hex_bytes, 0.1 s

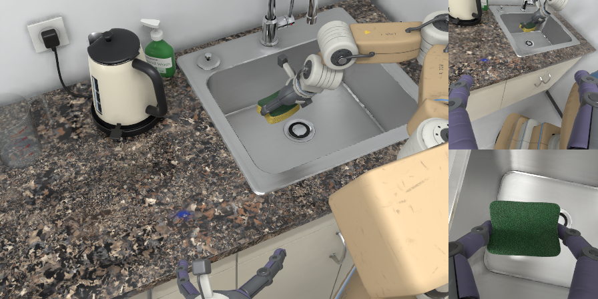R 120 987 930, -30 85 43, 83 1 56, 70, tips 0 -43 146, 0 44 147. L -3 736 377, 16 48 86, 96 -27 -3, 126, tips 0 75 146, 0 -74 147. Camera 1941, -1 78 62, 100 1 0

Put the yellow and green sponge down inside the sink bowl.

79585C90B80080080091C800800800800800800800800800800800800000800800800800800800
